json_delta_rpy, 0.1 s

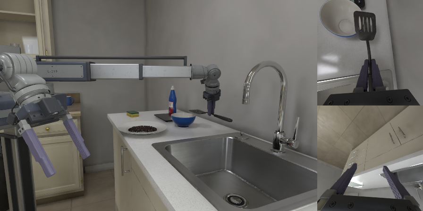R 606 -170 128, 57 0 -82, 0 100 0, 80. L 783 605 110, -7 44 -89, 68 68 28, 9. Camera 938 -457 308, -39 91 -15, 92 40 0

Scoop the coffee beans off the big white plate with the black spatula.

{"left": {"position": {"x": -5.5, "y": -22.4, "z": 0.1}, "grip": 0.00}}
